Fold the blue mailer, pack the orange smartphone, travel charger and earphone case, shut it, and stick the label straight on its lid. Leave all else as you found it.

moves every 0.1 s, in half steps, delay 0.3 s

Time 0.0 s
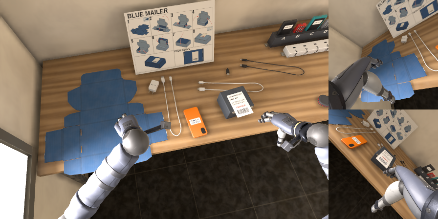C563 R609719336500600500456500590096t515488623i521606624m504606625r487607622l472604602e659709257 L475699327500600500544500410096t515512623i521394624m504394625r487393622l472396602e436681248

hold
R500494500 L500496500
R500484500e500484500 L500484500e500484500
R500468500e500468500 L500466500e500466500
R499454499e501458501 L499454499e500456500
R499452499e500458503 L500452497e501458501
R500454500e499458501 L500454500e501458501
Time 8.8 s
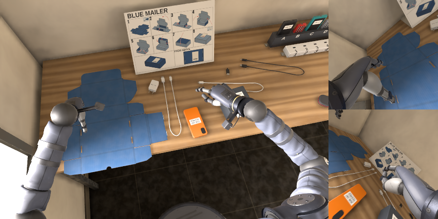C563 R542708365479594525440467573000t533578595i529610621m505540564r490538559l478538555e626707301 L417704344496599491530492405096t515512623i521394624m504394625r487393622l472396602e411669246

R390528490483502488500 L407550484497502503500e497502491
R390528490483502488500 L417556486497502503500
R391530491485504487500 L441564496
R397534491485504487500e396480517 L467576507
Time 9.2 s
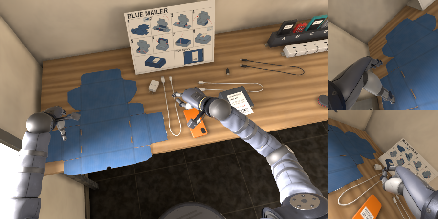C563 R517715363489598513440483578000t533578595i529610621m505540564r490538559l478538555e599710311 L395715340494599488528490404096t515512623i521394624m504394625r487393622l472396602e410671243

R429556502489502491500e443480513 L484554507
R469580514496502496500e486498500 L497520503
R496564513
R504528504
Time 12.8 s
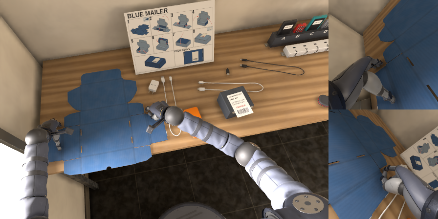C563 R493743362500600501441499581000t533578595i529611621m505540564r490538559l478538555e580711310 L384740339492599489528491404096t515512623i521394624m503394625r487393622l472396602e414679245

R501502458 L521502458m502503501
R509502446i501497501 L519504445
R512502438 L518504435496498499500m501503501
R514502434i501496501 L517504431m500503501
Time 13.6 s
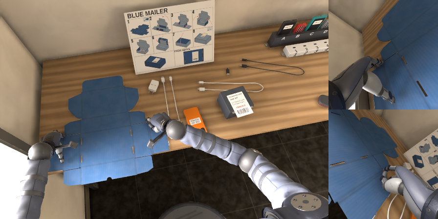C563 R495743344500600501441499581000t533578595i528610621m505540564r490538559l478538555e585717303 L391740322492599488529491405096t515512623i521393624m505393626r487393622l472396602e406677224

R500502492i501498501 L503506492m500503500
hold
hold
R501460501499496501500e498486518 L517476497499502499500t500496501i501504501m500506500r500504500l500503502
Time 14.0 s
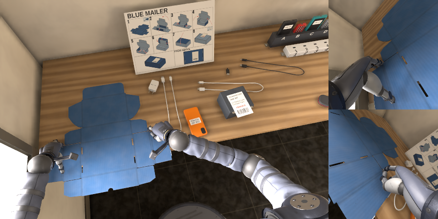C563 R496743337500600501441499581000t533578595i529610621m505540564r490538559l478538555e587719301 L392740314492599488529491405096t515512623i521394624m505394625r487393622l472396602e405676218

R503422506500494503500e497476531 L540454498500502497500t500489501i500512501m500512500r500512500l500509505
R507428519504484510500i500501500 L566462500503502497500t500487501i500513501m500512500r500512500
R512458530507474516500 L592490500504504496500t500487500i500511500m500512500r500512500l501509504
R516476537508470520500i499501499 L602502502506506494500t500488500i500511500m500512500r500512500l501510503
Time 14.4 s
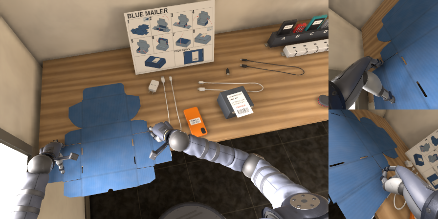C563 R496737337499600500439499580000t533578595i529608622m505540564r490538559l478538555e586716304 L395736314493599488528490404096t515509624i521398625m504399625r488396622l472398603e405674217

R518482538507466521500 L602504502506506494500t500489500i500511500m500511500r500512500l500511502
R518484538508466523500 L600504500506504497500t500489500i500505500m500503500r500506500l500507501
R516484540509466524500i500501500 L600506500506504497500t500498500m500502500r500502500l500502500
R516486540508466523500 L602506502506504494500t500492499i500505499m500503499r500502500l500501500e508520520
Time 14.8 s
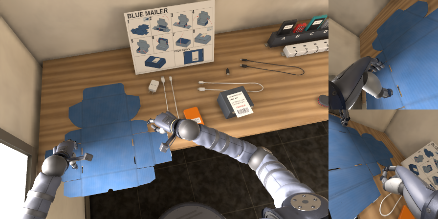C563 R499728344487599504426487566000t533578595i529609622m505540564r490538559l478538555e597713308 L414734314495600492525493403063t515492624i521415626m504415625r488413622l473411609e405676216

R518486541508466523500 L600506500506504494500t501478496i500514498m500509499
R516486543508466523500 L592506500506504497500t500495500i500503500m500502500l500501500
R516486543508466523500 L583510500503504497500t500509501i500495501m500498501
R518486541508466523500 L559516501503504497500
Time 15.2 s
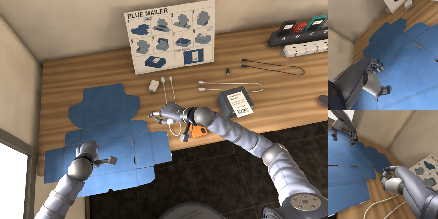C563 R501725352469595505415470544000t533578595i529610621m505540564r490538559l478538555e608708310 L437735315498600497522497402047t515483624i521421625m504420625r488418622l473416609e407681220

R516486543509468524500 L537522501
R513486540510468521500 L517526500
R514486537510468521500 L504528499503500500500
R511486534508470520500 L499520496517500503500
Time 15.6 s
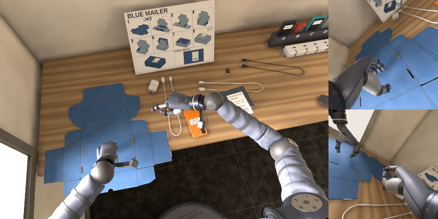C563 R505721362453588501414453519000t533578595i529610621m505540564r490538559l478538555e611704313 L452738315500600500519500402050t515485624i521420626m504420626r488419622l473417609e411687225

R508490528507474516500 L500516489531500506500
R505494523505482511500 L499516487538500508500t500499500m499499500
R503498517503488509500 L500518489539500506500
R501500510501492504500 L499518490539500506500
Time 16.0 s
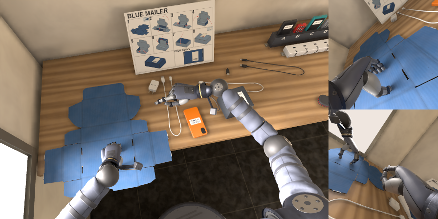C563 R507718369440580494420440496000t533578595i529610621m505540564r490538559l478538555e602703316 L454740315498600509519510402052t515487624i521421626m504420625r488419622l473417609e411689219

R500500506 L500518492539500509500e515524452
L499518493539500509500i500498499e521528455
L499518496538500508500e528534457
R500502503 L499518496535500508500e529534464
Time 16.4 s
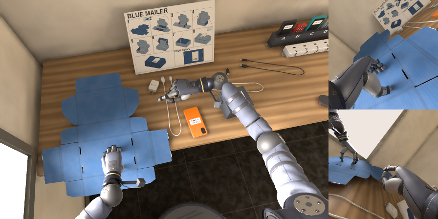C563 R508717372436576490424435488000t533578595i529610621m505540564r490538559l478538555e599702318 L454740313493592539518540410052t515487624i521420626m504420625r488419622l473417609e413693208

R497504503500500500500 L497516497530500508500t500499501i500500501
R479506498499500504500 L497516500524500505500i500501501m501500501
R456506495500502508500 L497516503523500503500
R431510489498504513500 L497516503521500505500
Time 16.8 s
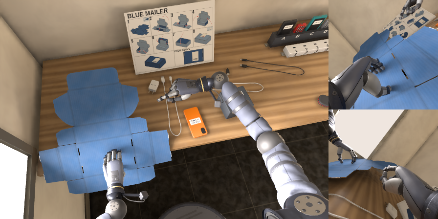C563 R508717372436577491424436488000t533578595i529610621m505540564r490538559l478538555e599702318 L455741312488577563514564425052t515486624i521418625m503419625r488419622l473417609e418699199

R413512484497504517500 L497514503518500505500i500501500
R403514483497504520500 L497512506513500502500t500501500i500502500
R403514483497504520500
R408514483498504518500 L497510508
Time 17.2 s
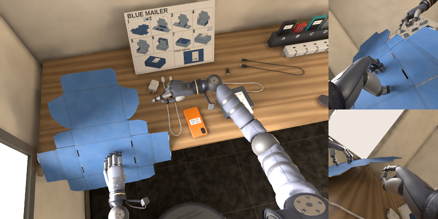C563 R497718370430571491429430490000t533578595i529610621m505540564r490538559l478538555e589706316 L455741311486565575512576437052t515486625i521419626m504419625r488419622l473417609e422703196

R415512484498504516500
R428512489498504513500 L496510510494500500500t500502500
R441512491498504510500 L496508510487500498500m500501501
R459510492500502506500 L494506514475498497500
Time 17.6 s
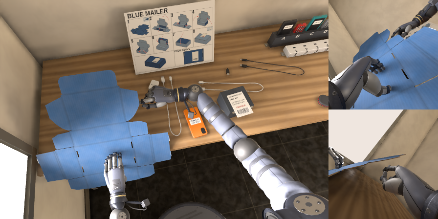C563 R476720365421560491440420493000t533578595i529610621m505540564r490538559l478538555e572707312 L455741311486561578512579440051t515486625i521420626m504419625r488419622l473417609e422704196

R473508495 L494504517463498494500t500502500
R487508498500498497500 L494506517459500492500t500502500i500499500
R494508500500496494500e504494507 L494508517458502491500
R499508499500496494500e508496509 L494510514456500492500
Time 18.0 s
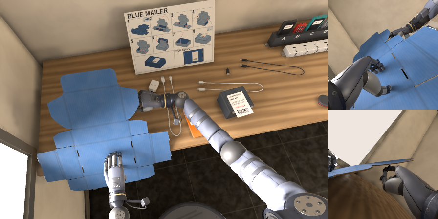C563 R464722362417555492445417495000t533578595i529610621m505540564r490538559l478538555e564706310 L455741312487571569514570430051t515486624i521421626m504420625r488419622l473417609e420701198

R499508499500498494500 L494512514455500494500
R499506499502498493500i501501499 L496512513453500492500i501497500m500499501
R499506499502498493500 L496514513455500491500t500499500i501496500e483474558
R500504497502496493500i502502499 L496516510458500491500m500498501e488476556
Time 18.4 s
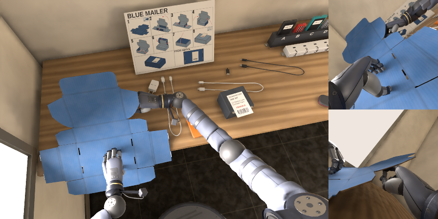C563 R464723362419558491443418493000t533578595i528609622m505540564r490538559l478538555e565705311 L454740313491589546517546413051t515488624i521422625m504421625r488419622l473417609e414695207

R500504497500496494500 L497518508459500492500
R499506499500498494500 L497518508461500494500t500498500i501495501
R499508499500498494500 L497518506465502492500
R500504500501498496500 L497518503476502495500m500498502
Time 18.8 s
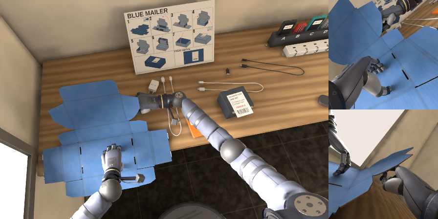C563 R464724361422562489439421491000t533578595i529609621m505540564r490538559l478538555e565705312 L454740314497598518519519404052t515488624i521421625m504421625r488419622l473417609e411690219

Li501495501
Ri501502500 Lm500497502
R499502501 L500518497496500499500i500495500m500497501
R500502497 Lt499501500i500492500m500494501r500497500l500498500
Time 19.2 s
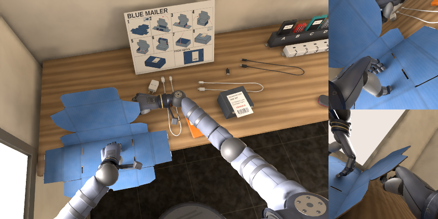C563 R464725360424564489436424490000t533578595i529610621m505540564r490538559l478538555e565704313 L454740315500600500518500402052t515488624i521421625m504421625r488419622l473417609e411688225

R509496475502494490500i500499500 L500518494493500498500i500491500m500494501
R516490448505488479500 L502516493490500498500m500493501r500498500l500498500
R518490435506488475500 L503516492487502498500t500502500m500493501
R518498432506488472500 L503514492487502498500
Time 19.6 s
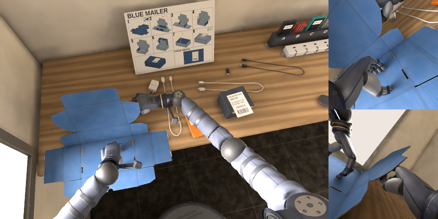C563 R464725359425565488436424490000t533578595i529612621m505540564r490538559l478538555e568706312 L454740315500600500519500402053t515487624i521418625m504420625r488418622l472416609e411688225

R517504434508488468500i500499500 L502516493
R517506439511490462500 Li500499500
R514506448511490462500e521468530 Lm501499501
R511508459509492466500 L501516496i501501500
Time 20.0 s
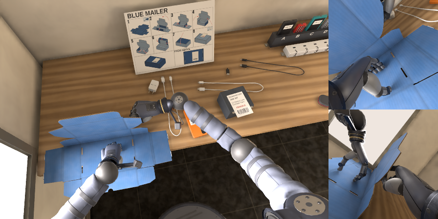C563 R469724345441580485423440480000t533578594i529611621m505540564r490538559l478538555e579707314 L454740314501600496518496402060t515489624i521413625m504415625r488417622l472414609e411688225

R505506479505496479500 Li501502500m501500501
R500504500500498497500i501497501 Li500503500m501501502
R491502531493502524500 Li500504500
R488498565486508546500i503496502 Li500504500m501502502
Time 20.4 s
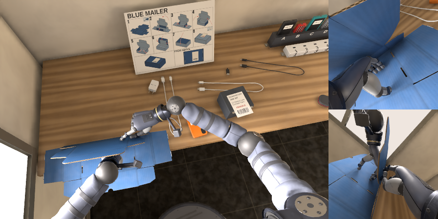C563 R473725335464593490411463472000t533578594i527612620m505540564r490538559l478538555e582701319 L454740314500600496518496402061t515489624i521413625m504414625r488417622l472414609e411688225

R503502586486512546500i502497501 Li500503500
R521508591491512537500i501500500
R537510587495512527500t499500500i500501500 Lm501502501
R548510573497516517500
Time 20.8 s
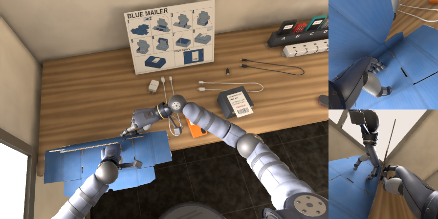C563 R471724343445582485420443479000t533578594i529609622m505540564r490538559l478538555e580707314 L454740314500600496518496402058t515489624i521416625m504415625r488417622l472414609e411688226

R562508543497528503500
R573504513497538491500i500501499e608530474 Lm501502501
R579500493500544486500
R579500487499544484500 Lm501503501
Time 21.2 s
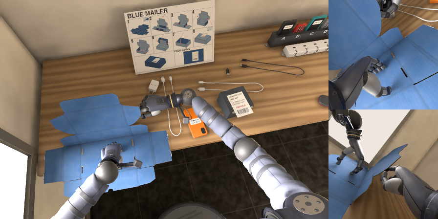C563 R479726360431572489429430490000t532578594i529610622m505540564r490538559l478538555e584710312 L454740314500600496518496402058t515489624i521417625m504416625r488417622l472414609e411688226

R574500487499542484500
R568498487499540487500i500499500
R545498489499528493500
R517500497 Li500500501m501504502
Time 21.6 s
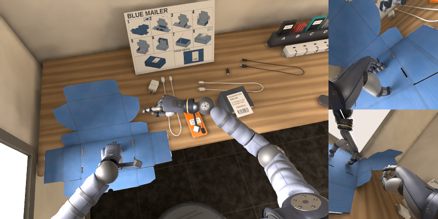C563 R497726360439579510423439515000t532578594i529611621m505540564r490538559l478538555e611710307 L454740314500600496518496402058t515489624i521417625m504416625r488417622l472414609e411688226

hold
hold
Lm501504501
R500500500
